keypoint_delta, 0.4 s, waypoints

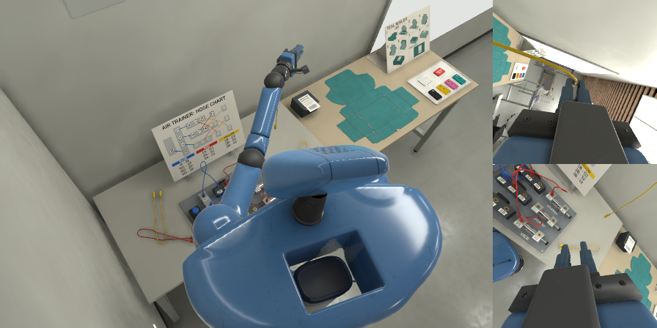R 316 1286 840, -47 74 48, 10 -50 86, 22. L 251 973 1166, 50 3 87, -15 -98 12, 11. Base. Camera 1586, 3 85 53, 100 -4 0

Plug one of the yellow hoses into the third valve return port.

R500500500 L510530506491531504482509506 B500500500
